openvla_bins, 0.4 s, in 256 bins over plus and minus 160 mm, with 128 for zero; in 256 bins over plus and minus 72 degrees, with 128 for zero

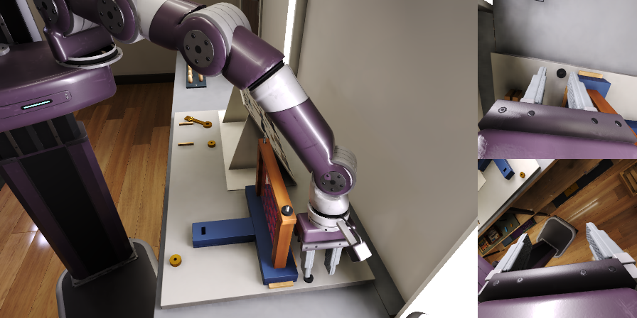R -468 72 350, 42 64 64, -27 76 -59, 94. L 155 211 581, 1 87 50, -99 7 -10, 38. Base. Camera 602, 1 -77 -64

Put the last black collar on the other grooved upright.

128 128 128 128 128 128 255 125 147 145 128 128 128 103 128 128 128
